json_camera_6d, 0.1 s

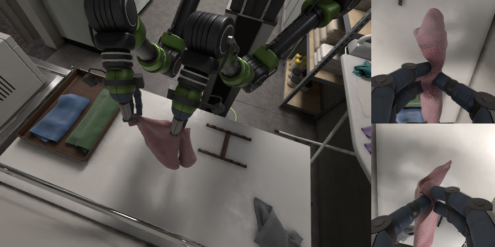R -139 -26 488, 0 57 82, -2 -82 57, 0, tips 0 -11 145, 12 5 146, -12 6 147. L -22 8 482, -21 54 82, -28 76 -58, 0, tips 0 7 142, 12 -10 146, -12 -8 145. Base. Camera 1628, 9 -48 -87
{"right": {"position": [-0.139, -0.026, 0.488], "rotation": [-1.000, 0.010, -0.012, -0.015, -0.823, 0.568], "gripper": 0.000, "thumb": [0.000, -0.011, 0.145], "index": [0.012, 0.005, 0.146], "middle": [-0.012, 0.006, 0.147]}, "left": {"position": [-0.022, 0.008, 0.482], "rotation": [0.937, 0.351, 0.004, -0.284, 0.765, -0.578], "gripper": 0.000, "thumb": [0.000, 0.007, 0.142], "index": [0.012, -0.010, 0.146], "middle": [-0.012, -0.008, 0.145]}, "base": [0.000, 0.000, 0.000]}

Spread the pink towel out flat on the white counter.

{"right": {"position": [-0.134, -0.015, 0.485], "rotation": [-0.995, 0.087, -0.053, -0.101, -0.823, 0.559], "gripper": 0.000, "thumb": [0.000, 0.004, 0.138], "index": [0.012, -0.007, 0.141], "middle": [-0.012, -0.007, 0.141]}, "left": {"position": [-0.015, 0.009, 0.485], "rotation": [0.950, 0.308, 0.048, -0.224, 0.782, -0.581], "gripper": 0.000, "thumb": [0.000, 0.000, 0.139], "index": [0.012, -0.001, 0.142], "middle": [-0.012, -0.001, 0.142]}, "base": [0.000, 0.000, 0.000]}
